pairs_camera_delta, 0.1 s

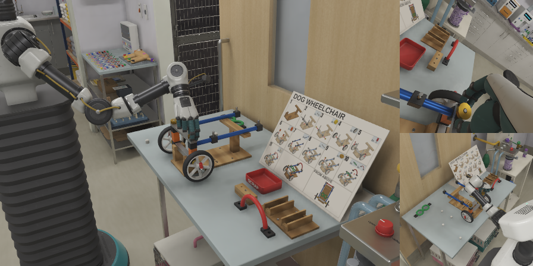R -27 7 1333, 5 91 42, 27 39 -88, 27, tips 15 24 125, 24 66 126, 6 66 125, -10 42 59, -22 41 54. Base. Camera 734, -5 -91 -42

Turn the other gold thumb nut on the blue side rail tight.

position x=+0 y=+0 z=+0 rotation rx=-1.1 ry=-21.1 rz=-9.8 grip=+11 thumb thumb_x=+0 thumb_y=-4 thumb_z=+0 index index_x=+0 index_y=+7 index_z=+0 middle middle_x=+0 middle_y=+7 middle_z=+0 ring ring_x=+0 ring_y=-1 ring_z=+3 little little_x=+0 little_y=+0 little_z=+2 | base forward=+0 left=+0 turn_left=+0.0
